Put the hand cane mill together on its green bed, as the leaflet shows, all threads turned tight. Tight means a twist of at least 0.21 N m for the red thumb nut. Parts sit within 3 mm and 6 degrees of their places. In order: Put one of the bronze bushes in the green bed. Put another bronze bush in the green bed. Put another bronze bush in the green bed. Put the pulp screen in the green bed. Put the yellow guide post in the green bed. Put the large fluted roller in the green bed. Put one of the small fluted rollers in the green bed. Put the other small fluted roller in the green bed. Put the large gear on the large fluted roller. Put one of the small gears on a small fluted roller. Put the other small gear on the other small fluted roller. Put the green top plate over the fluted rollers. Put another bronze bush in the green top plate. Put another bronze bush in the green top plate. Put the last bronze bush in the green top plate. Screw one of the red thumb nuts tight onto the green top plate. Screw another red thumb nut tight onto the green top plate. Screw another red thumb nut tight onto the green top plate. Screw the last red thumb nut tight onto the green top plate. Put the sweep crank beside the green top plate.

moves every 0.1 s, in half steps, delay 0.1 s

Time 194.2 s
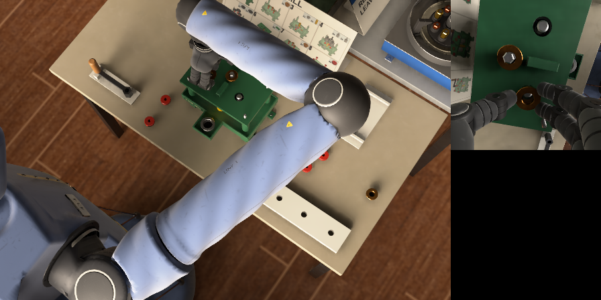C574 R469881416500600500454500411025t500476676i515524678m485524678e535752342

R496504500
R496504500
R498504500t500509498i500491497
R498504500
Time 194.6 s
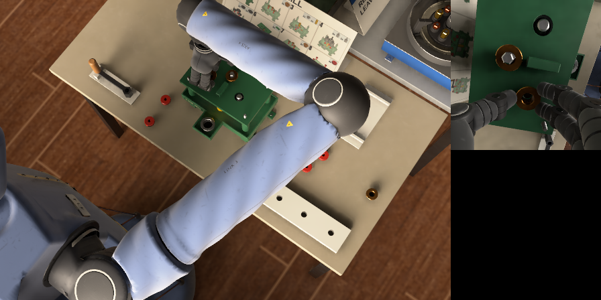C574 R469883416500600500454500411026t500476676i515524678m485524678e535754342

hold
hold
hold
R498498500t500505499i500496499m500496499
Rt500500499i500499500m500499500
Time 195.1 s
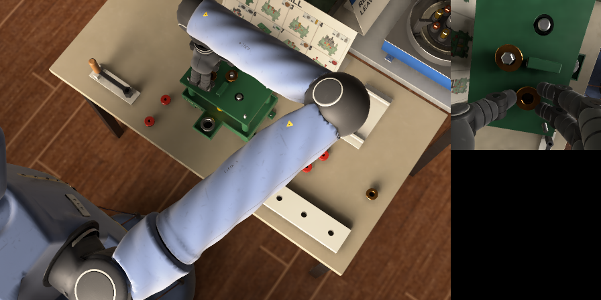C574 R469883416500600500454500411026t500476677i515524678m485524678e535754342

Rt500499500i500502500m500502500
Rt500498500i500503500m500503500
Rt500497500i500504500m500504500
Rt500492500i500507500m500507500
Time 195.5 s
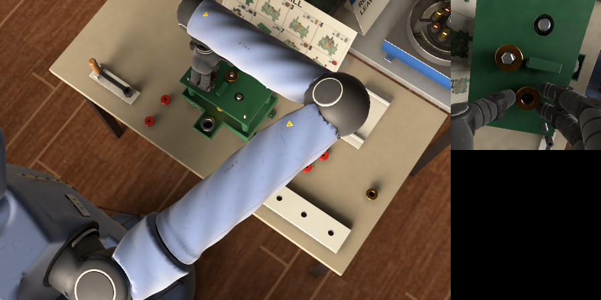C574 R469883416500600500454500411030t500474677i515526678m485526678e535754342

Ri500505500m500506500
Rm500504500
Rm500501500
hold
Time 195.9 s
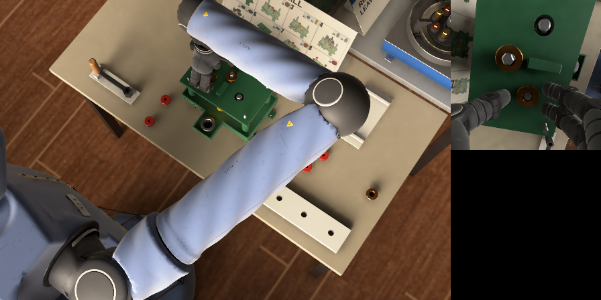C574 R469883416500600500454500411044t500466677i515532678m485532678e535754342

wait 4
R496494498
R496490498
R498484500
R498480500
R496484500
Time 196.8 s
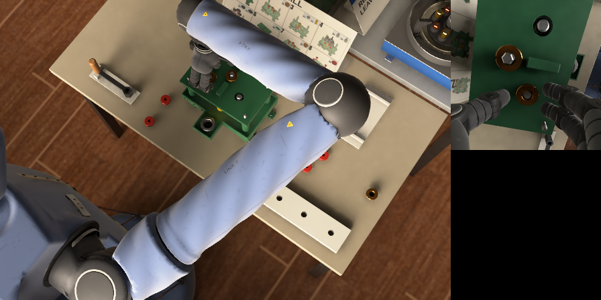C574 R469882416500600500454500411044t500466677i515532678m485532678e535753342

R496492500
hold
hold
hold
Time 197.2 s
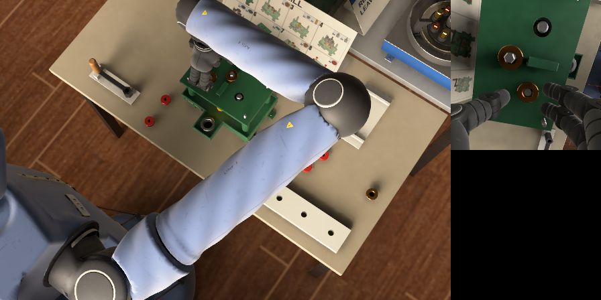C574 R469880416500600500454500411044t500466677i515532678m485532678e535752341

R504484500500480498500t500509500i500492500m500492500
R512472500500460500500t500512500i500488500m500488500
R516466502502444500500t500512500i500488500m500488500e500470482
R518470502502436500500t500503499i500499499m500498499e498466482
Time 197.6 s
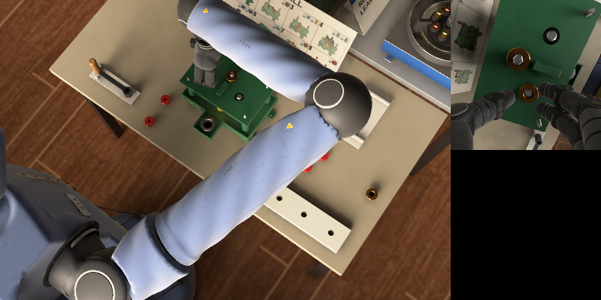C574 R472876417500600500478500402023t500477677i515522678m485522678e535747339

R520474500500434500500t500506498i500496499m500496499
R524478500500434500500t500501500i500499500m500499500
R528486498500434500500t500505499i500495500m500496500
R530496497500434500500t500508497i500494498m500494498e504484482
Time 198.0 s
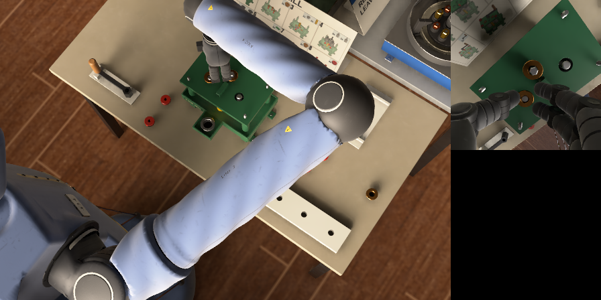C574 R477872417500600500528500404016t500481676i515520677m485520678e535742335

R530506497502434500500t500500501i500498501m500498501e502488486
R526514494502436498500t500500501i500499500m500499500
R516524496500458500500t500496502i500503501m500503501
R508528498500480500500i500501501m500501501
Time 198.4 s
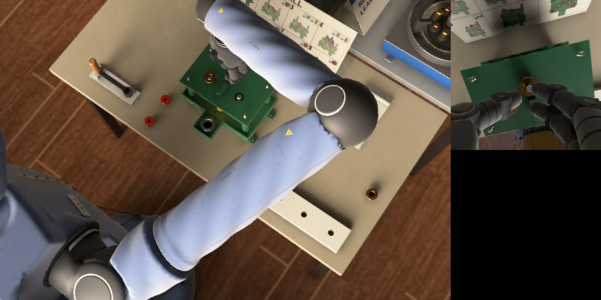C574 R483875416500600500565500424012t500483676i515517677m485517677e535740333

R502518500
hold
R496498498
hold
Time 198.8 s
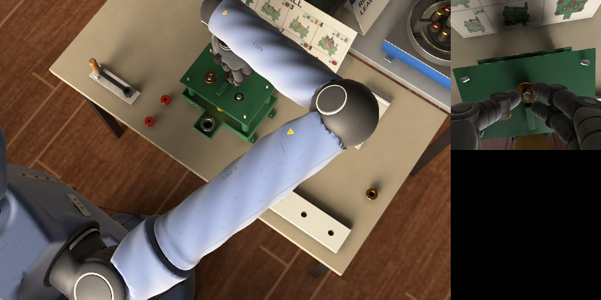C574 R484878416500600500567500426015t500481676i515518678m485518679e536742334

hold
R496502500
R496506500
R496508498
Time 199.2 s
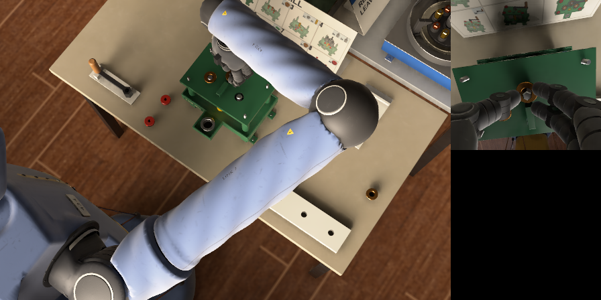C574 R484879416500600500567500426015t500481676i515518678m485518679e536742334

R498506498
R498506498
R496506500
R496506500
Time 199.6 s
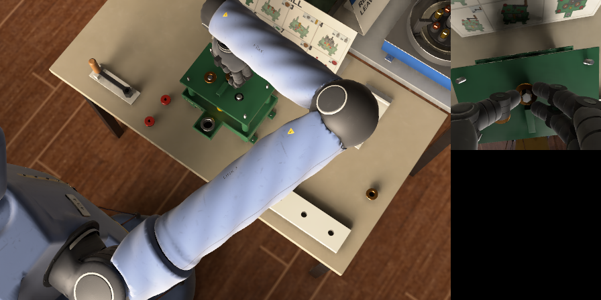C574 R484881416500600500567500426015t500481676i515518679m485518679e536744334

R496506500
R498508498
R498512500i500500499
R496514500
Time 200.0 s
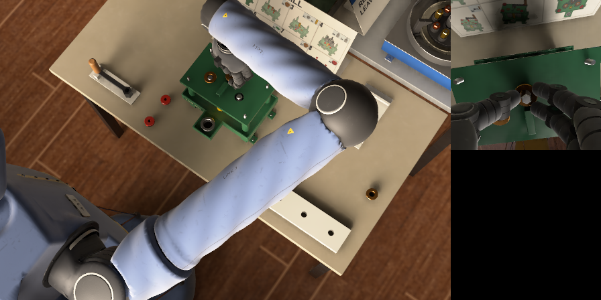C574 R484881416500600500567500426014t500481676i515518678m485517678e536744335

R496516500m500501500
hold
Ri500501501
Ri500501502
Rm500499500
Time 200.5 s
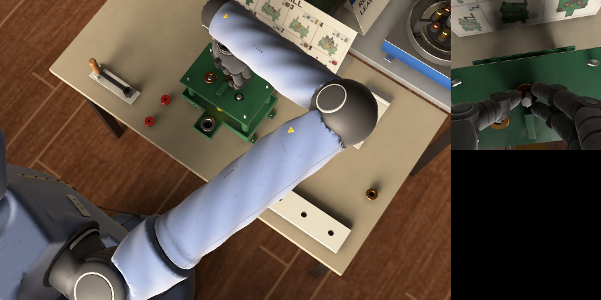C574 R484883416500600500567500426014t500481676i515517677m485519678e536745336

R496500500t500494500i500507503m500504500
R496488500t500486500i500518502m500514499
R496476498t500486500i500522502m500517499
R498468498t500491500i500514500m500510500
R498470498i500502499m500503500
